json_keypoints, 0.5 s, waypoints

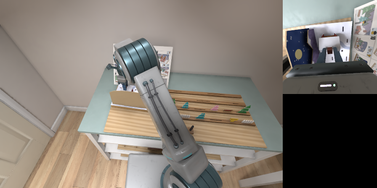R 574 286 926, 0 0 -100, 99 -12 0, 25. Base. Camera 1 154 1542, 64 3 -77, 5 -100 0
{"arm": {"points": [573.6, 286.3, 1045.6, 551.9, 288.8, 925.5, 596.5, 283.6, 925.7]}, "base": [0.0, 0.0, 0.000]}

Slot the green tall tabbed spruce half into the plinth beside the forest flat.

{"arm": {"points": [566.8, 256.3, 1096.8, 549.2, 258.3, 976.7, 585.7, 254.0, 976.9]}}
